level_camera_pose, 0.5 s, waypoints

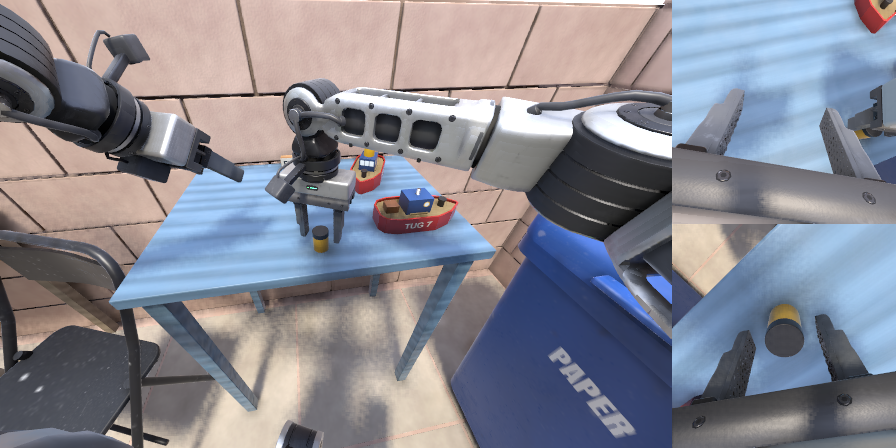R -28 275 314, 0 100 0, -96 0 29, 54. L -191 158 328, 24 71 67, 94 0 -33, 68. Base. Head 15 39. Camera 315, 0 63 78, 100 0 0
R493569329500600500404500529054 L452539332524571567594500467068 B500500500 E500500

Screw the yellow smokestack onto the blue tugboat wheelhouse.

R493569329500600500404500529014 L452539332524571567594500467069
